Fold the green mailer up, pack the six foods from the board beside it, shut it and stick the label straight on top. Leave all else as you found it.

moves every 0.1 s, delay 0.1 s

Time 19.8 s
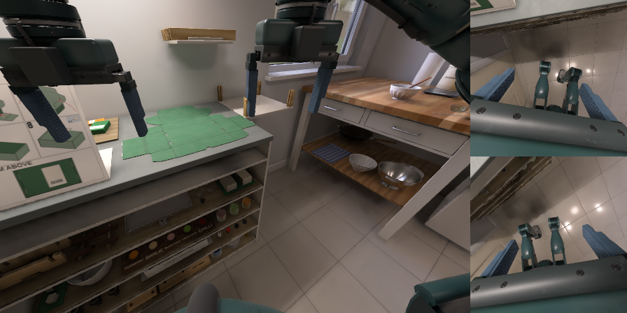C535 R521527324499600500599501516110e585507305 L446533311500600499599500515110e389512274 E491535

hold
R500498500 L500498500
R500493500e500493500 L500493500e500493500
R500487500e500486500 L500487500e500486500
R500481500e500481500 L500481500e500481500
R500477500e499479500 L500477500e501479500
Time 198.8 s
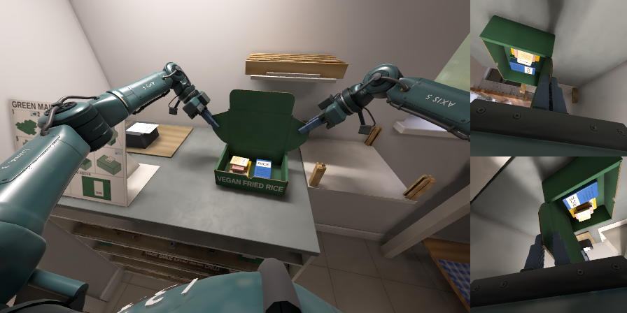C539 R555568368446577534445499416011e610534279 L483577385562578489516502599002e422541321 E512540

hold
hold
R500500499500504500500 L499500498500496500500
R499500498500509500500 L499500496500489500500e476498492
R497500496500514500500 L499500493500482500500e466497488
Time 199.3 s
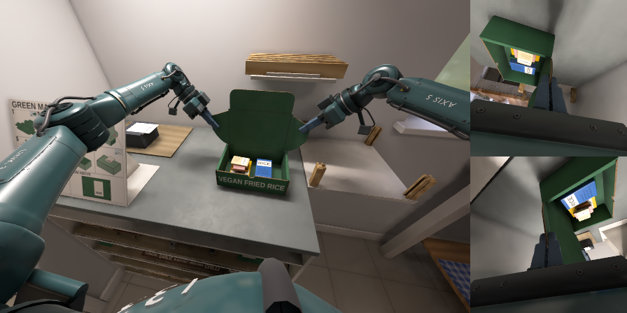C539 R554568368447577536443499418002e610534279 L483577385562578492512501599002e421541321 E512540

R496500494500519500500 L500500490500476500500e462496484
R494500494500523500500 L501500487500471500500
R493500494499524500500 L503500486499469500500
R492500494499524500500 L504501487499469501500
R491500494500525499500 L506501488501469500500
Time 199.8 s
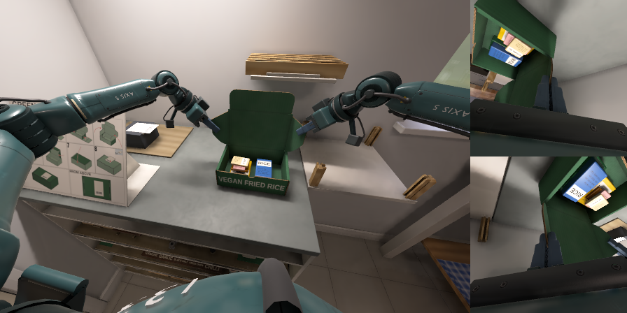C539 R551568365465577554416500445002e614528274 L484577379558578523463501593002e402538312 E512540

R490501494501525499500 L507502487501469500500
R489501494501524500500 L508502488501469500500
R489501496501523500500 L510502489501470499500
R489500497501523500500e479487515 L511502491501471499500
R489501497502522500500e478490516 L511502492501473499500
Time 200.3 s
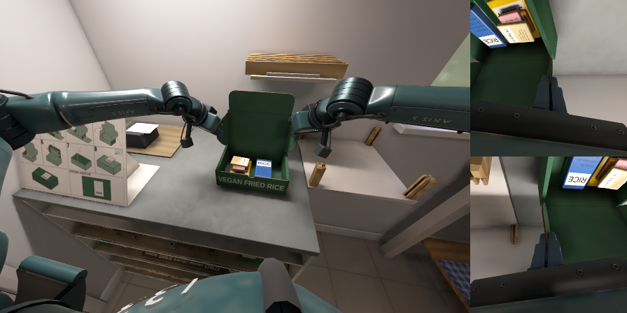C539 R547569362493574567401501489002e609520277 L487577373536576554418498557002e399531309 E512540

R489501497503520500500e478492515 L511503492502474498500
R490503496505517500500 L510504492504478498500
R491504494507513500500 L508505492506483497500
R492505492509508499500 L506506492509489497500
R494507490511503498500 L503507492511495497500
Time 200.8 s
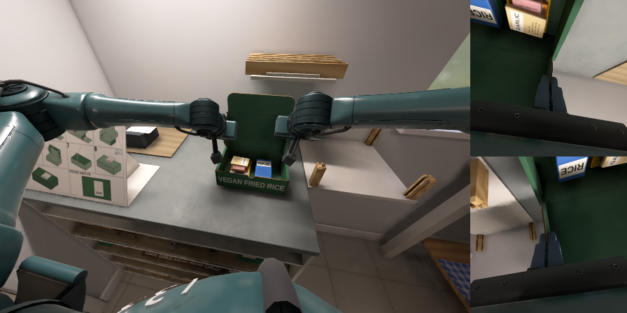C539 R543570360516567573403500522002e598516284 L491578370513568572402500518002e410530316 E512540

R495508489512500497500 L501508491512500498500
R495509489512498497500 L500509491512501498500e497510500
R495510490513498497500 L500510492513501498500e500510501
R495511490513499497500 L501510493513501498500e502507502
R495510492511499497500 L510511489510503497500e517485506
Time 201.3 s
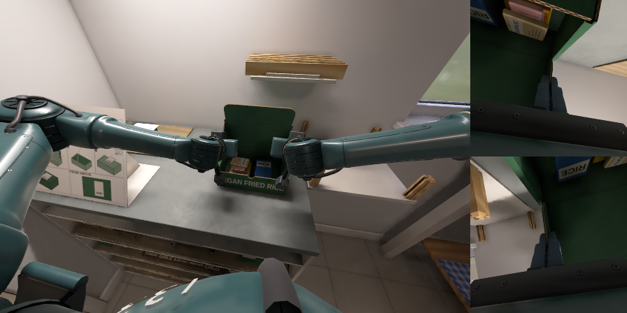C539 R542575355520546587403498523002e597521286 L491583366514547587401501515002e410536316 E512540

R496509494508499497500 L515512487506504497500e540451508
R495507496505498498500 L506509493504503500500e554428502
R493505498502497498500 L498505499502503501500e539444495
L497503501e516475495
R494502501
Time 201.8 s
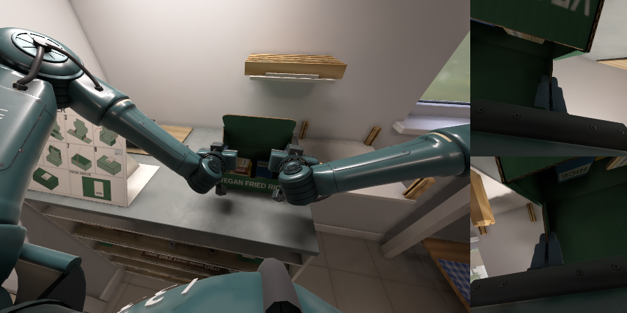C539 R541577352522533592403497525002e594525290 L491585364515534593401502515002e427515318 E512540

hold
R497502501499498499500
R497502501499498499540
R497502501499498499540
R498502501499499499536
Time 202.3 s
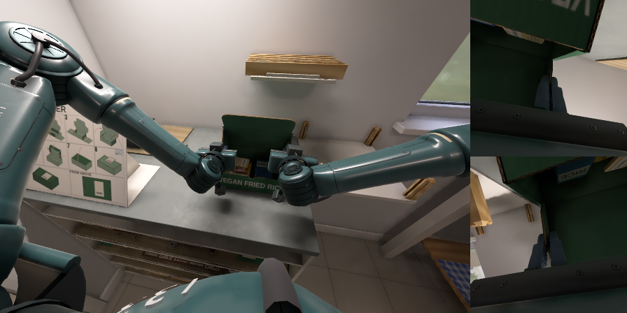C539 R540578352521533592403498523012e595525289 L491585364515535593401502516002e428513317 E512540

hold
hold
R501500500
hold
R500497493
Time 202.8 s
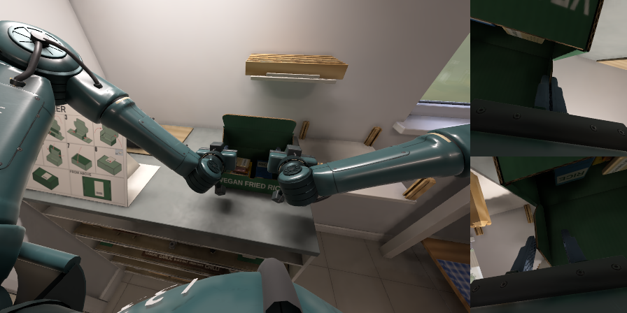C539 R540578352521534592403499522044e595526289 L491585364516535592401502516002e428513317 E512540

R498494484500499499500e500492498
R498487476496495495500
R499479472491490491500
R503474477486486487500
R506474486482484483500
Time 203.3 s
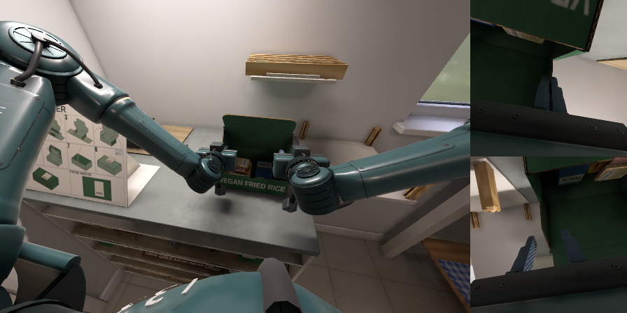C539 R540571341514540590401509512044e598519285 L491585364516535592401502516002e428513317 E512540

R508474492480483481500
R508473494480482482500e512466463
R506473497480482483500
R502474501480482483500
R494475509480481484500
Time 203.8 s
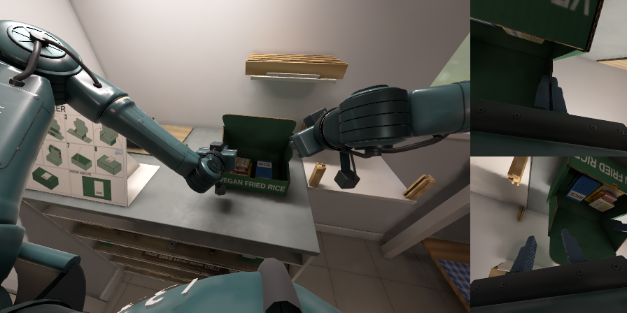C539 R543556337505567574412538472044e606500267 L491585364516535592401502516002e428513317 E512540

R487476515479480486500
R483476520478480486500
R481476521479480487500
R479479523479479488500
R477483525480479489500
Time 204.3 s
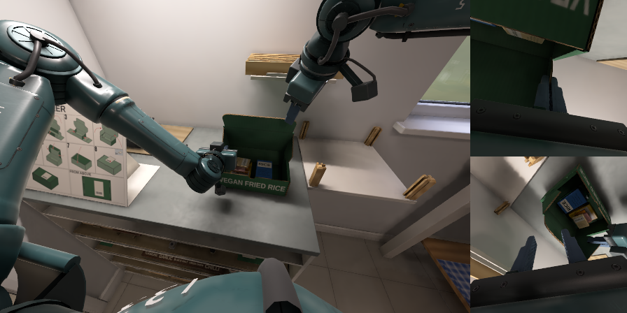C539 R535542346503589545441538429044e594494273 L491585364516535592401502516002e428513317 E512540

R472497529483480491500
R467514532486482495500
R469522530489485497500
R475521526492489498500
R478518523494490499500
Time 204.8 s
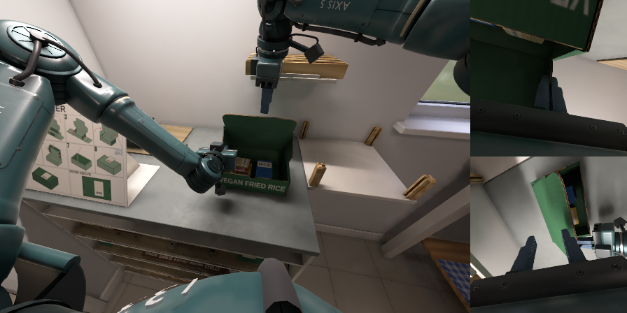C539 R519546361504598519473519406044e565503291 L491585363516535592401502516002e428513317 E512540

R483516514496493499500
R491512500
R498509490
R499510485501500500500
R497514485
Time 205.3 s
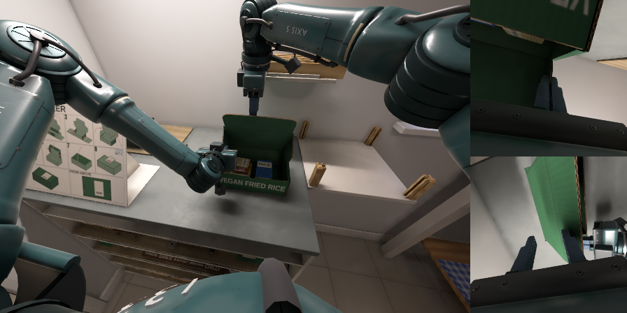C539 R513553362503599514480514403043e553510295 L491585364516535592401502516002e428513317 E512540

R497519486
R498524490
R499527495
R500526501
R501524505
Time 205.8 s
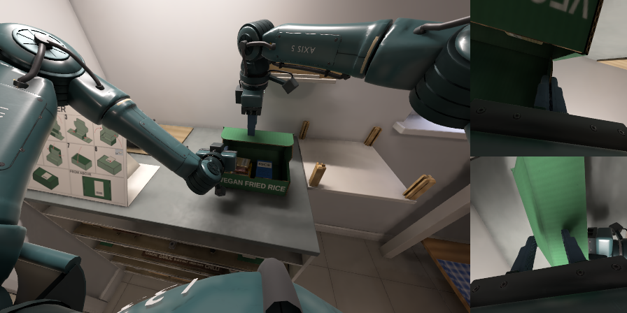C539 R512562357503599514480515403043e561511295 L491585363516534593401502516002e428514318 E512540

R502522507
R502519508
R502514507
hold
hold
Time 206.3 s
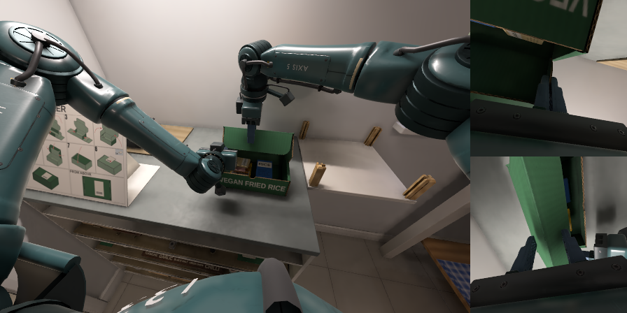C539 R512569360503599514481514403044e561515297 L491585364516535592401502516002e428513317 E512540

R501503503
hold
L501502501499500500524
hold
hold
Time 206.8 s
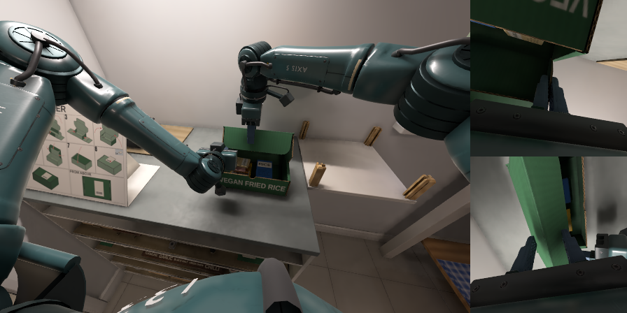C539 R512570360503599514481514403044e561515297 L491585363516536592401502516009e428513317 E512540

L500500501
hold
hold
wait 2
L499498496
L497495487501501501500
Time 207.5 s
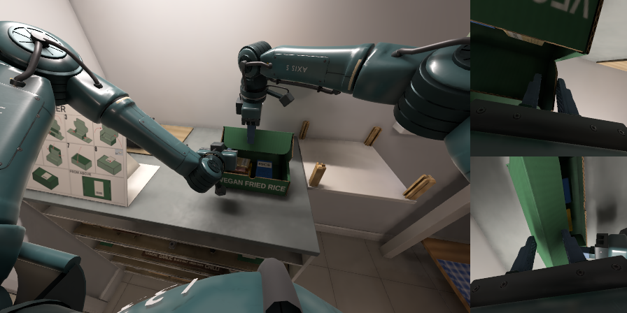C539 R512570360503599514481514403044e561515297 L491585364516536592401502516026e428513317 E512540

L493490476500502502500e487496495
L487485466499502503500e472502493
R501504499504500499500 L477484478494500506500e453509487
R500507494509500498500 L464489508488498511500e440513478
R499511490514500497500 L456492531484497514500e442516473
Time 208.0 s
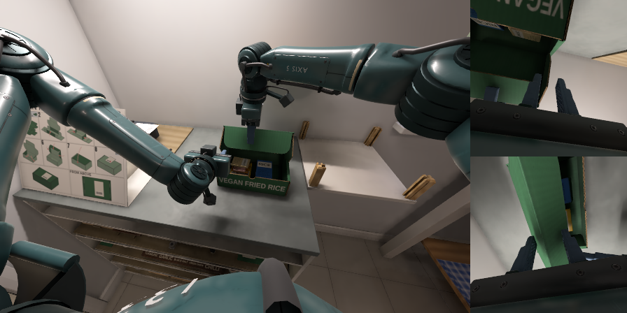C539 R512570360503599516481516403044e562515297 L485580352516540590402497518026e416514314 E512540

R498515488517500497500e513482490 L453492538483496515500e455513475
R498517488518500497500e507483491 L453492537483496515500
R499519488517500496500 L453492537483496516500e487499489
R499520490517500496500 L452493537483496517500e497499497
R499520491518500496500 L451497537483494519500e508495505
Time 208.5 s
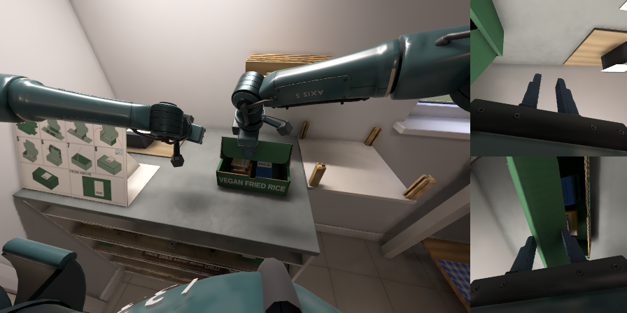C539 R511577354509589545483546413044e567506292 L461575371495567574404475515026e396517303 E512540

R499518493516500497500 L451501537486492522500e519495513
R500516495513500498500 L450509537489490526500e526504521
R500513497511500498500 L450514536492489530500e532512526
R500512498510500497500 L450514536493489532500e537519528
R500509498504500499500 L457512531494490528500e536522525
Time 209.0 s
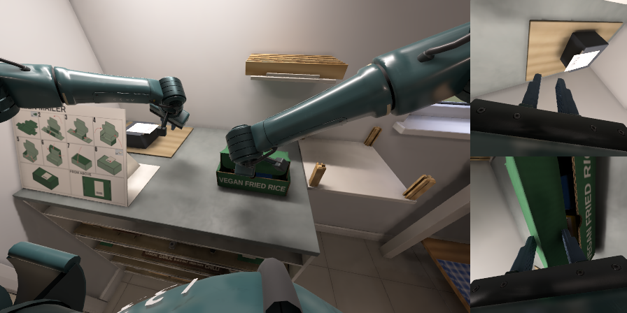C539 R510586350513572568486569429044e562504291 L434577390454572553420441511026e406519311 E512540

R500506498495500501500 L467509524495492522500e530522519
R500503497489501502500 L474506520496494518500e526522515
R500502497487501502500 L476506518497494517500
R499503496487500502500 L482505514498496513500
R499505496487500502500 L493502507499499507500
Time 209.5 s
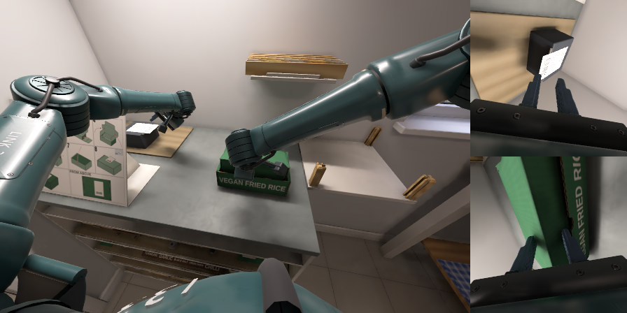C539 R510588348512578562485563424045e562505292 L415582403423552537447415508026e422530320 E512540

R499506496487500503500
R499506496487500503500 L501500500501500501500
R500507496487500502500
R500507496487500502500
R500507497488500502500 L500500500
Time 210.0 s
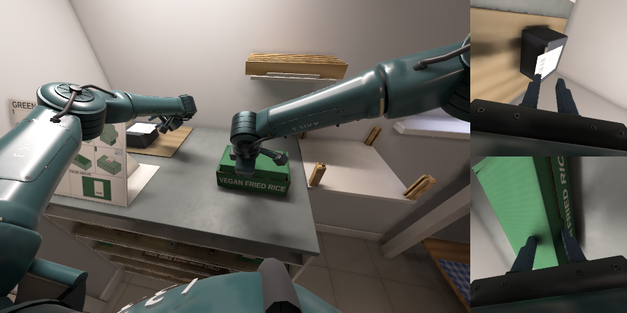C539 R509591346508590542482543411044e566509294 L413582405419547535452412508026e425532321 E512540

R499507497488500502500
R499508497489500502500
R499509497491500502500
R500508498494500501500
R500507499
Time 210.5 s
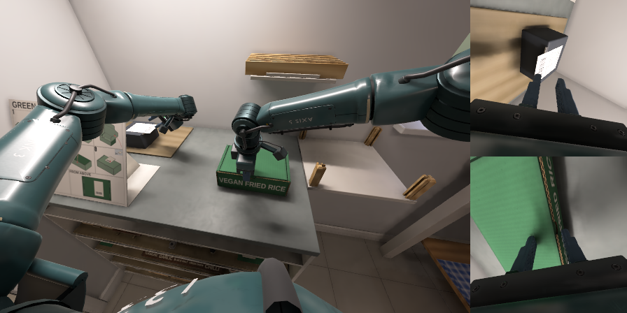C539 R509595344505597523481523405044e568516296 L413582405419547535453412508026e425532321 E512540

R500505500
hold
R500504500
hold
hold
R508487503499493500500 L500501501500500500520
